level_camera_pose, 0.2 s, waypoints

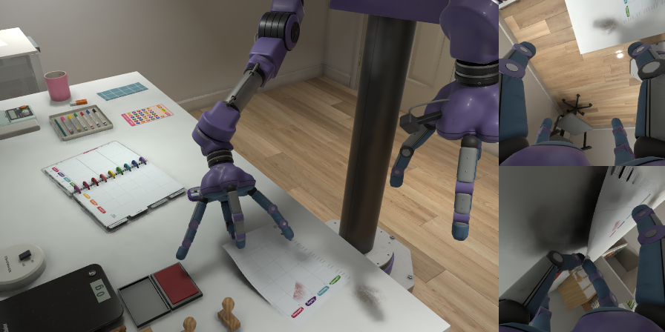R -28 679 734, 22 64 -74, 17 -77 -62, 0, tips 0 -5 176, 116 0 177, 2 11 175, -126 0 173. L 345 419 580, 16 99 -5, -88 17 45, 195, tips 0 110 179, 110 0 179, 0 -110 179, -110 0 179. Camera 726, 0 55 84, 100 1 0
R493670433522564426517423438000t500500500i500500500m500500500r500500500 L586605395516599495412517545195t500500500i500500500m500500500r500500500

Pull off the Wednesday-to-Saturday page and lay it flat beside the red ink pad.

Rt500496498i520500488m498497497r486500490
